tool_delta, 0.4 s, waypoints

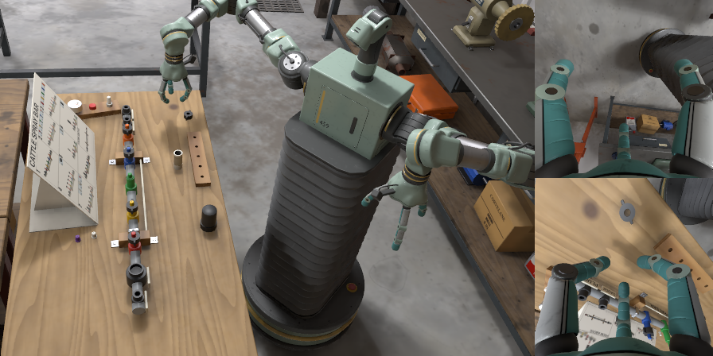R -187 1144 1519, -1 100 0, 37 0 -93, 45, tips 0 -31 146, 27 15 147, -26 15 146. L 437 939 844, 0 100 0, -79 0 61, 142, tips 0 82 147, 71 -41 147, -71 -41 147. Base. Camera 2154, 9 70 71, 99 -13 0

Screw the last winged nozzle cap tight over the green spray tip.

R562466563500500498501t500500500i500500500m500500500 L499500500 B500500500
